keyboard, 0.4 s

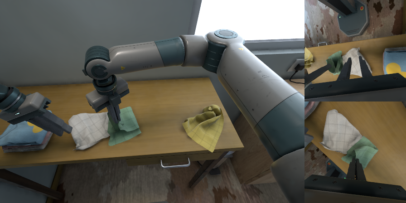R -141 491 336, 0 100 -1, 73 1 69, 3. L -318 475 274, 38 93 2, -92 38 -7, 30. Base. Head -5 49. Camera 1420, 0 75 66, 100 0 0

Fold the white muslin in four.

R> d18 r34 w28 q4 z3
